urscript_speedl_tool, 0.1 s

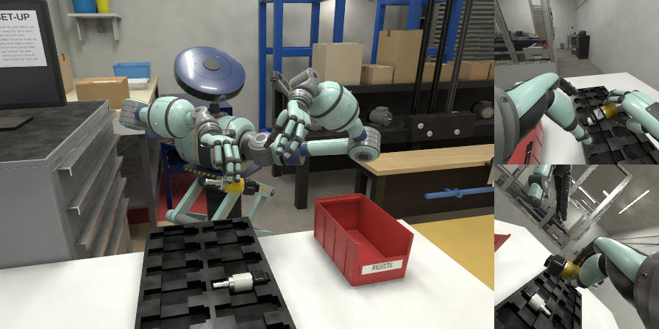R -46 313 738, 12 80 -58, 40 -58 -71, 32, tips 22 30 126, 23 77 128, 2 77 129, -9 32 71. L 65 249 781, -53 81 -25, -27 12 96, 95, tips 15 9 124, 23 -99 126, 6 -103 125, -10 -40 66. Camera 558, 0 35 94, 100 1 0

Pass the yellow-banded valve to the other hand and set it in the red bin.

speedl(in_tool([0.051, 0.020, -0.064, -0.03, -0.08, -0.14]), a=5) # right
rq_move(210) # right
set_thumb([0.000, 0.000, 0.000]) # right
set_index([0.000, 0.000, 0.000]) # right
set_middle([0.000, 0.000, 0.000]) # right
set_ring([0.000, 0.000, 0.000]) # right
speedl(in_tool([-0.015, -0.007, 0.077, 0.13, -0.03, -0.21]), a=5) # left
rq_move(2) # left
set_thumb([0.000, 0.000, 0.000]) # left
set_index([0.000, 0.000, 0.000]) # left
set_middle([0.000, 0.000, 0.000]) # left
set_ring([0.000, 0.000, 0.000]) # left
